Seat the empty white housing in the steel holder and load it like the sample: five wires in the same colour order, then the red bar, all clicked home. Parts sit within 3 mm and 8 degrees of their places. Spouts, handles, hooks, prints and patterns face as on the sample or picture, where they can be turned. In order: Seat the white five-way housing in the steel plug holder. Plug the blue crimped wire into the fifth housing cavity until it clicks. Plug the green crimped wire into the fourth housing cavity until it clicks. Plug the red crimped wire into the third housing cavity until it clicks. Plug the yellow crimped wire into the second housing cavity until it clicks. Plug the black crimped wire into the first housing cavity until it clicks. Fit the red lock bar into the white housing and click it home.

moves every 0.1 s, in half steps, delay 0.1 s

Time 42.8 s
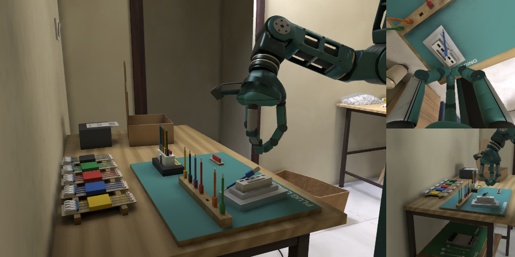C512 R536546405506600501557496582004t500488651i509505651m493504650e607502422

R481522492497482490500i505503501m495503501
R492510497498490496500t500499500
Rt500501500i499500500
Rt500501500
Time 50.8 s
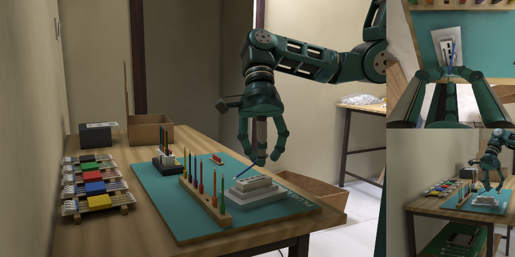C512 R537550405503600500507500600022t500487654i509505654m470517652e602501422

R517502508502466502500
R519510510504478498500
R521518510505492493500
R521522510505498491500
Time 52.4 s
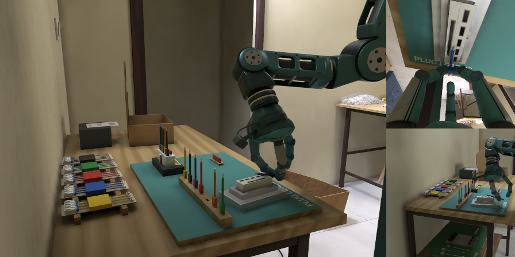C512 R547561410525595519485484598022t500486654i508505653m470517652e595499420

R498508498509502489500
R498506498507500489500
R498506498505500491500
R498504500504500496500
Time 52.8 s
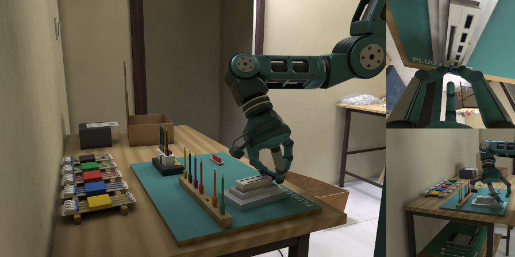C512 R547562410533591525483480596022t500486654i508505653m470517652e590498419

R500500500
hold
hold
hold
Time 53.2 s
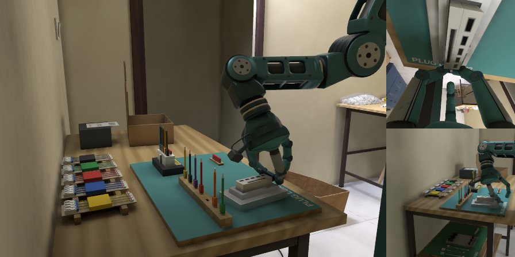C512 R547563410534591526483479596022t500486654i508505653m470517652e590497419

R500490502493502511500
R500478502488502519500
R502470504485502526500
R504466502483502528500
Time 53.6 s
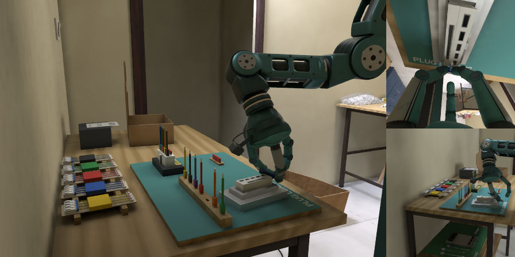C512 R547560410525595520486483598022t500486654i508505653m470517652e597500421

R502468502483502530500
R500474502483504530500
R496482500483504530500
R492490499481502530500
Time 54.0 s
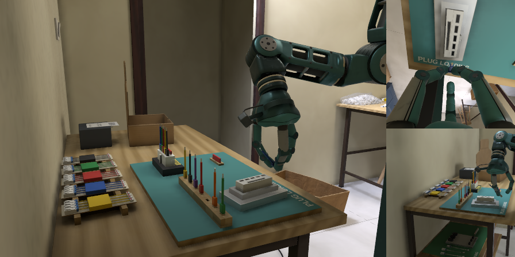C512 R546554410504600507491494599022t500486654i508505653m470517652e610502422

R492494497481502528500
R492496497481504528500
R492496499481504528500
R492496499483504528500
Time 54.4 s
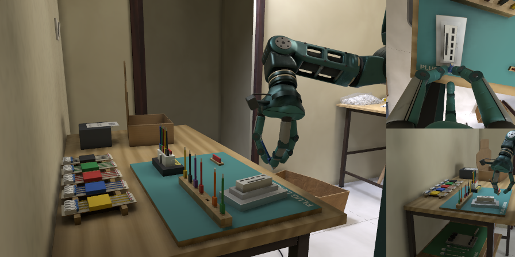C512 R544552409482598492493506600022t500486654i508505653m470517652e619503422

R492498497485502526500
R494502497486502523500
R496506498486502520500
R496508498488502517500
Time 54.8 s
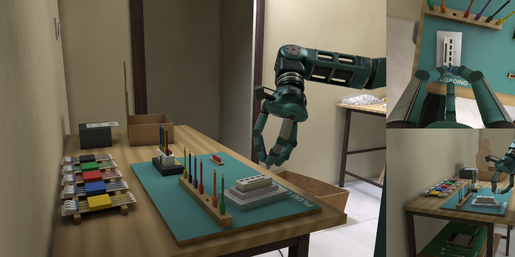C512 R542552408465592482493517598022t500486654i508505653m470517652e626503421

R496506498489502515500
R496506498493502511500
R498502498497500506500
R500500500498500502500
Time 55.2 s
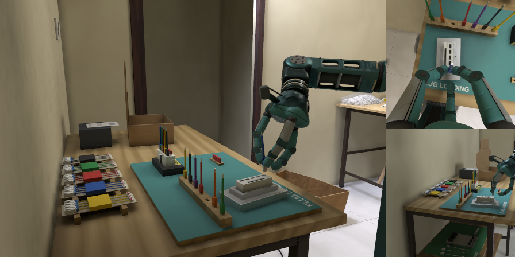C512 R541553408456586476492523597022t500486654i508505653m470517652e628502420

R500500500
hold
hold
hold
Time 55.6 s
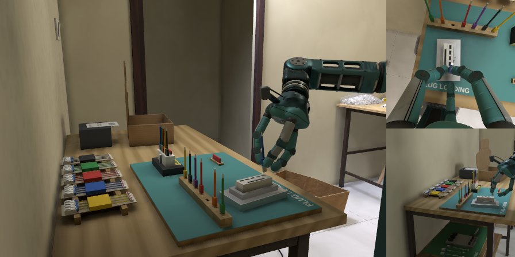C512 R541553408455586476492523597022t500486654i508505653m470517652e628502419

hold
R500502500497496508500
R500506502494492517500
R500508502494492519500
R500506502495492515500
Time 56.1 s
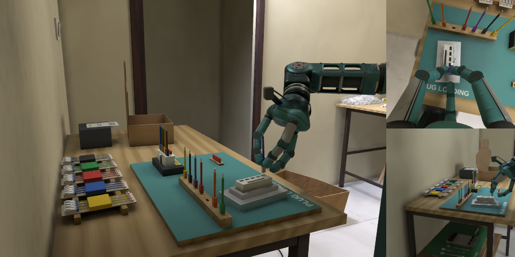C512 R540554408449581471486526596022t500486654i508505653m470517652e629502419

R500504500497496508500
hold
hold
R502500500
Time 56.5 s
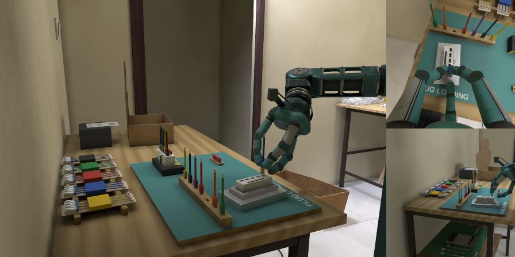C512 R540554408446578469483526595022t500486654i508505653m470517652e629502418

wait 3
R500502500
R500504500
R500506500
R500508500
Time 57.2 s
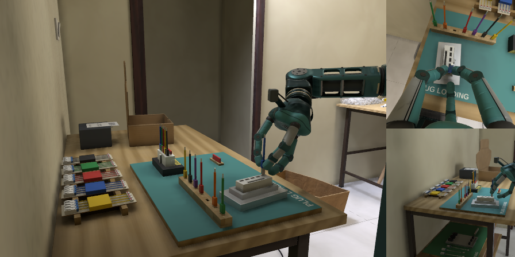C512 R541555408446578469483526595022t500486654i508505653m470517652e629502418

R500508500
R500508500
hold
hold
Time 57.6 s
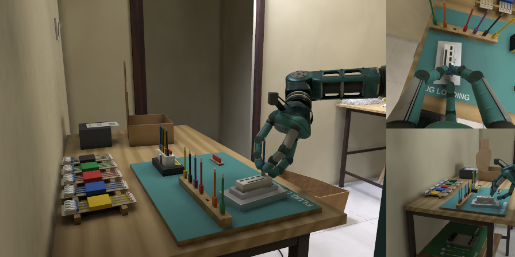C512 R541556408446578469483526595022t500486654i508505653m470517652e628502418

hold
R500504500
R500508500
R500510500
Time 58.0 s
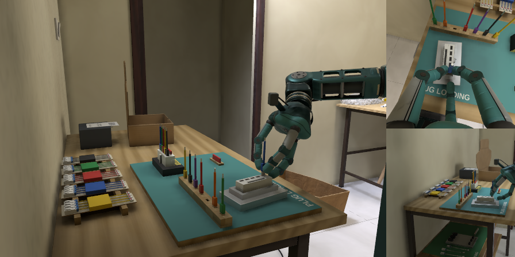C512 R541557408446578469483526595022t500486654i508505653m470517652e628502418

R498508500
hold
R500502500
hold
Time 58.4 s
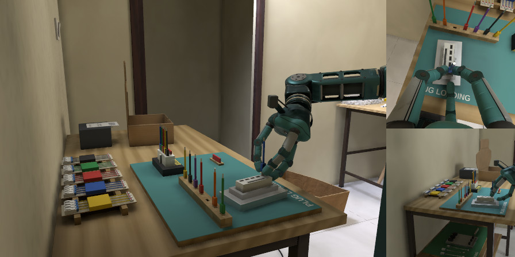C512 R541558408446578469483526595022t500486654i508505653m470517652e628502419

R500502500
Rt500508497i499499498
Rt500512495i498499497
Rt500516493i497498497
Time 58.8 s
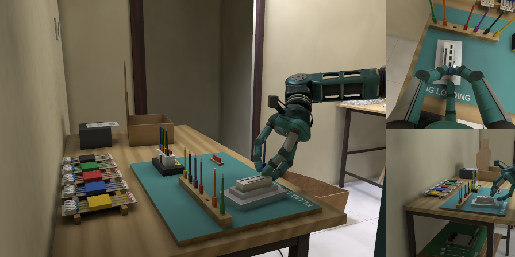C512 R541558408446578469483526595021t500489654i509505653m470517652e628502419

Rt500518491i494497496
Rt500518491i491495496
Rt500518490i488493495
R498500502
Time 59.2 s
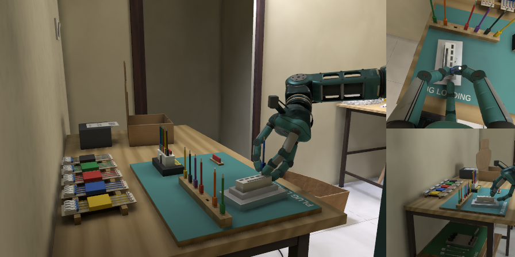C512 R541558408446578469483526595020t500492653i511506653m470517652e628502419

R498500502502500498500
R498498500505502489500
R496498498510504479500
R496496496511506473500
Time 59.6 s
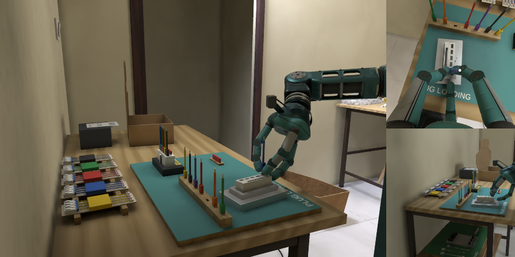C512 R541558408452583472487524596020t500492653i510506654m470517652e627502419

R498496496511506471500
R498496496511506471500
R498496496513506473500
R498498496513506473500
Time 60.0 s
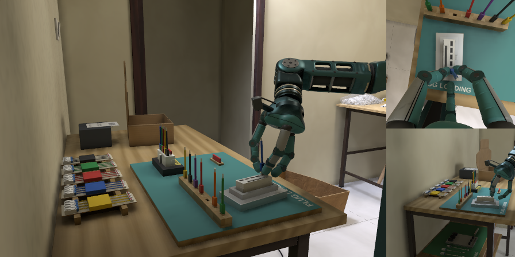C512 R540557407470594483496517598020t500492653i511506654m470517652e622503422

R498498496513506473500
R498498496513506473500
R498498498513506473500
R496498498513508473500
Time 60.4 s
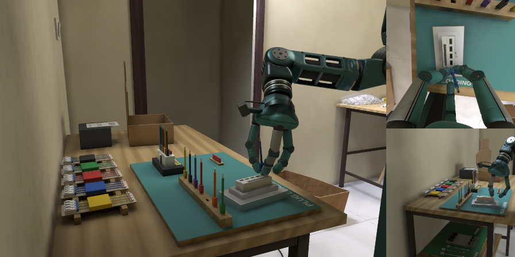C512 R540557407488599493503507600020t500494652i512507655m470517652e613503423

R498500498512508475500
R500502498509504485500
R502506500
R504508500
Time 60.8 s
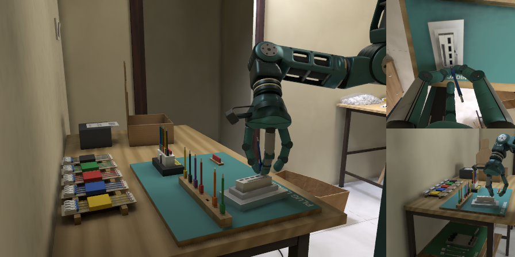C512 R540557407500600500507500600019t500495651i512507655m470517652e607502422

R504510502
R504510502
hold
Rt500493503
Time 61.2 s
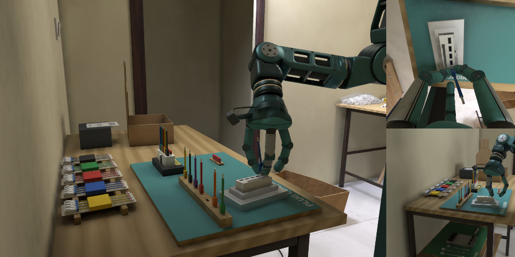C512 R540557407499600500507500600019t500495651i513507655m470517652e607502422

Rt500490504
Rt500488504
Rt500494502i491495495
Rt500498501i493496496
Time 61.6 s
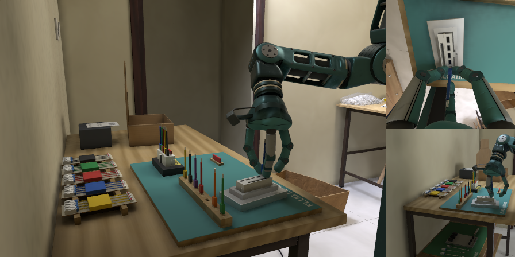C512 R540558407500600500507500600021t500487654i508505653m470517652e608502422

R502504498i495497497
R502502496
R502502496i495497497
R502500496i495497497
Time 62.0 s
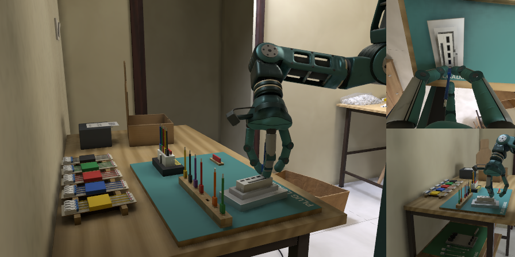C512 R540557407500600500507500600022t500486654i508505653m470517652e608502422

Rt500499500i496497497
Ri496497498
Ri497497498
Ri498498499
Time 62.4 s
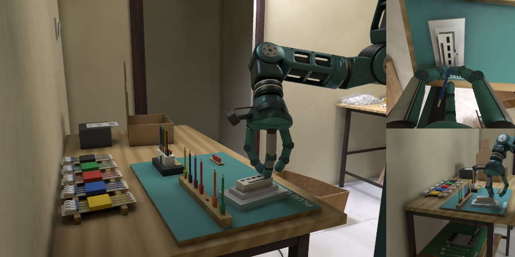C512 R541557407500600500507500600022t500485655i508505653m470517652e608502422

Ri498497499m503498501
Ri498497499
Ri498497499
Ri498497499m503498501
Ri499497499
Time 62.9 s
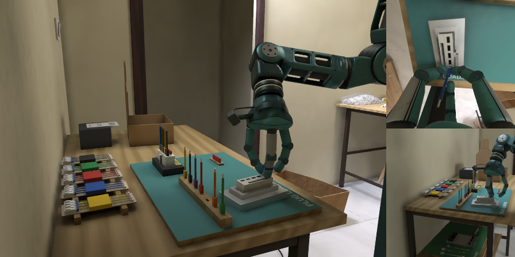C512 R541557407500600500507500600020t500485654i508505653m473516653e608502422

Ri499497499m503498501
Ri499497499
hold
hold
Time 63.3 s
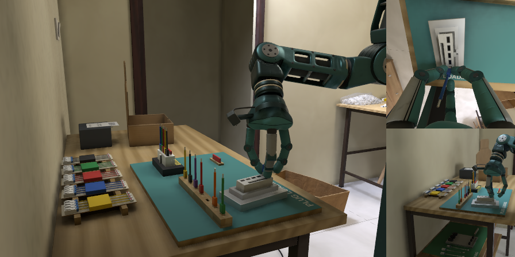C512 R541557407500600500507500600018t500485654i508505653m476514655e608502422

hold
R498502502i499499499m501499500
Ri499500500m499500500
R496498502t500499500i501500500m501500500
R494494501m501499500
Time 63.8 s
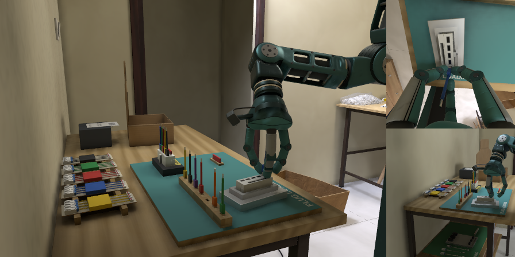C512 R540557407500600500507500600018t500485654i509505653m476514655e608502422

R494490499m503498500
R494484497i499500500m503498500
R494482499t500501500m504498500
R496484498m504498500
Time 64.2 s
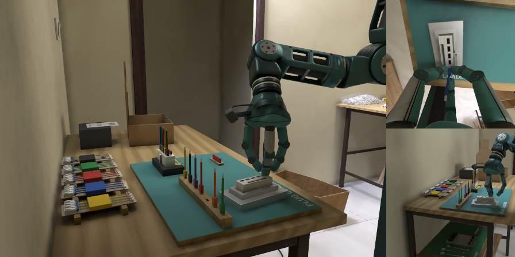C512 R539555407500600500507500600017t500484655i509505653m479512655e606502422

R498490498m504497501
hold
Rm502499500
hold
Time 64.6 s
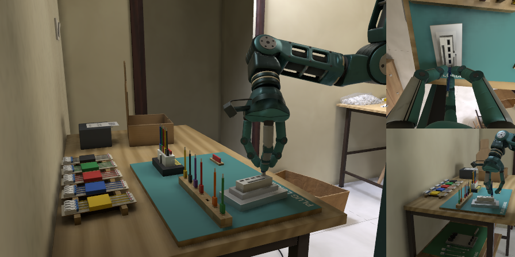C512 R539553406500600500507500600014t500485655i509505653m483510655e606502422

Rt500505498i500500499m508495497
R502496500
R502494500t500505498
R502494500t500504498
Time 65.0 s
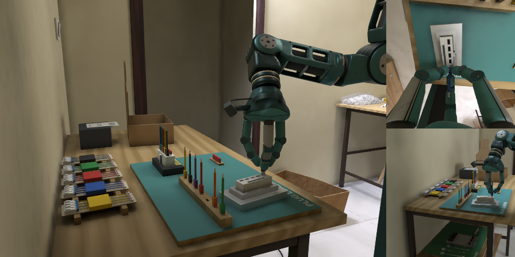C512 R539553406500600500507500600008t500487654i510506653m489506653e606502422

Rt500505498i498499499m503498499
R500498500
Rt500505498m504498499
Rt500505498i497498499m504498498
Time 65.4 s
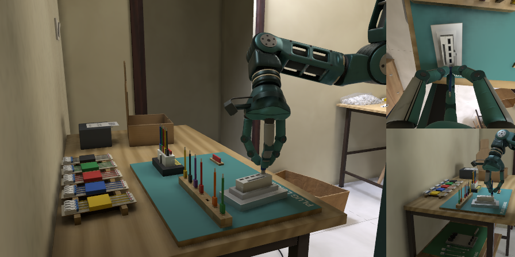C512 R539552406500600500507500600007t500488653i510506653m490506653e606502422

hold
Rt500505498m504498498
Ri494497497m505497497
R500504500t500507496i490494494m509495495
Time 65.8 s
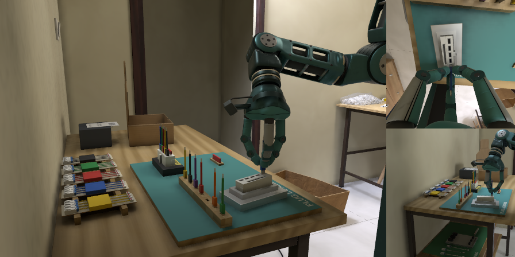C512 R539552406500600500507500600006t500489653i511506654m490505653e606502422

R502510500t500511494i485491491m514492492
R502512502i484491490m515492491
R502512502t500511494i485491491
R500512500t500512494i484491490
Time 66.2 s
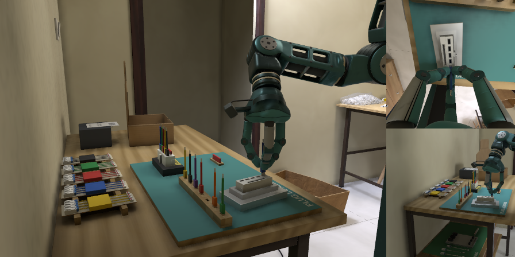C512 R539554407500600500507500600003t500490652i510505653m492505652e606502422

R500512500t500513493i483490489m516491490
R500510500t500515492i481489487m517490489
R500510500500500498500i480488487m518490488
hold
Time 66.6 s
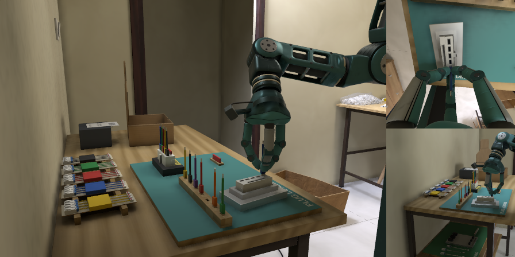C512 R539555406500600500507500600003t500490652i509505652m492504652e606502422

hold
R502510500
R502514500
R502516502
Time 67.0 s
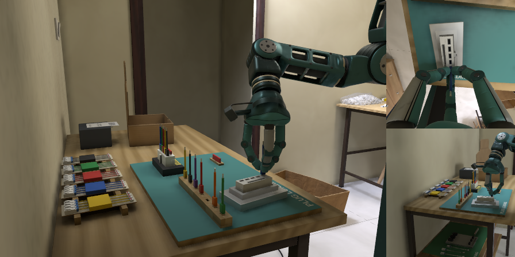C512 R539555407500600500507500600003t500490652i509505652m492504652e606502422

R502514502
R502512500
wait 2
R500508500t500508496i490494494m509495495
R500506500t500501500i499500500m500500501
R500504500t500499500i501500500m499501500
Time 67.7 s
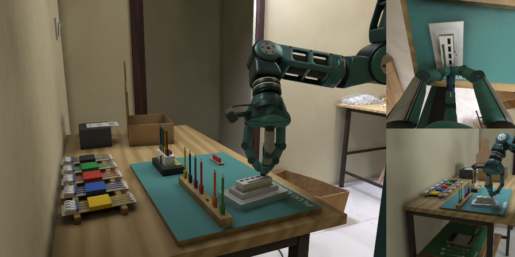C512 R539556407500600500507500600002t500490652i509505652m493504652e606502422

R498502500t500498500i501501500m498501500
Rt500498499i501501499m498501499
R498496500t500498500i502501500m498501500
R498484500t500492500i507504500m493504501
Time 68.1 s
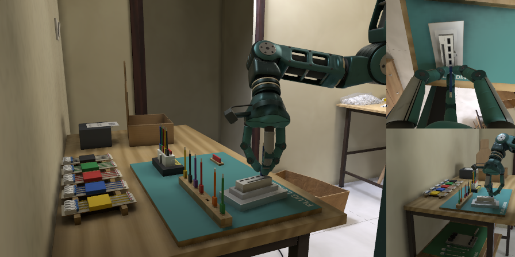C512 R539556407500600500507500600008t500487652i511507652m491505652e606502422

R498468500i506503500m493504501
R500448500t500495500i504502500
R500432498
R493428493500496500500
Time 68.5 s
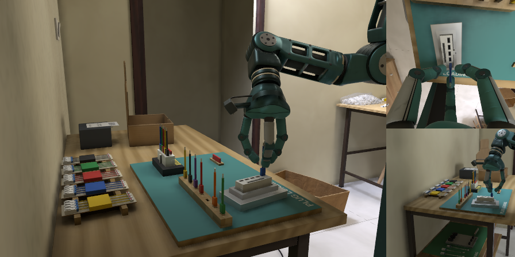C512 R539548407500600500507500600021t500480653i517510652m484509653e605502423

R486434483500492500500
R466460461500480500500
R448490439500468498500
R440510428500464498500
